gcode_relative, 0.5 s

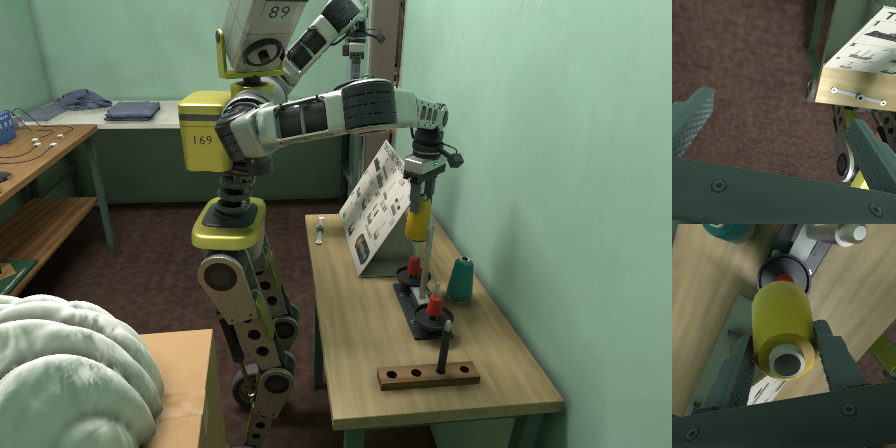R 448 -139 248, 0 0 -100, -67 -74 0, 48. L 314 463 436, 0 0 -100, 0 -100 0, 110. Base. Camera 218 -1150 689, 2 90 -44, 100 -2 2

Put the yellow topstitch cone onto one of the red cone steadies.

T1 G91 G1 X2.4 Y0.3 Z-15.5 A0.0 B0.0 C0.0 S38.1
